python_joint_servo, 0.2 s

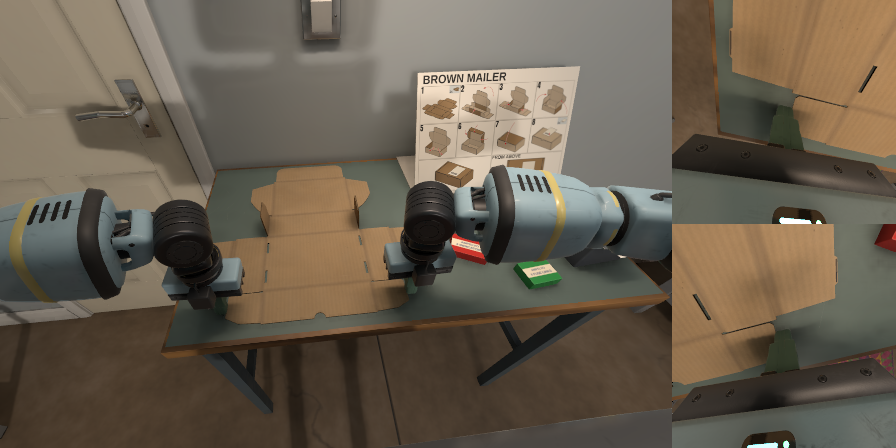R joints 107 41 -98 110 78 -83 71, 456 -189 13, 0 -7 -100, -1 -100 7, 0. L joints 111 40 -104 110 81 -79 72, 453 182 13, -1 6 -100, 0 -100 -6, 0. Torso joints 416. Base. Head -6 47. Camera 188 -10 503, 68 -7 -73, -11 -99 0
right.servo_j([1.862, 0.713, -1.708, 1.912, 1.356, -1.454, 1.240])
right.gripper.move(0.000)
left.servo_j([1.944, 0.695, -1.814, 1.918, 1.408, -1.375, 1.256])
left.gripper.move(0.000)
torso.move(0.416)
base.move(0.000, 0.000, 0.000)
head.move(-0.108, 0.820)

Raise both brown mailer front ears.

right.servo_j([1.872, 0.721, -1.687, 1.926, 1.378, -1.451, 1.230])
left.servo_j([1.943, 0.691, -1.811, 1.915, 1.411, -1.370, 1.254])
